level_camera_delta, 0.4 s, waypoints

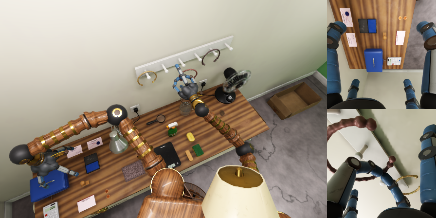R 97 890 733, -43 1 90, -88 20 -42, 1, tips 0 -9 161, 123 0 175, 0 12 163, -116 0 177. L -595 980 171, 0 100 0, 93 0 -36, 195, tips 0 110 179, 110 0 179, 0 -110 179, -110 0 179. Camera 2357, -1 88 48, 100 1 0

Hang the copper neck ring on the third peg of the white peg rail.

R483494539499486494499t500506495i506500496m500488491r500500500 L500500500500500500500
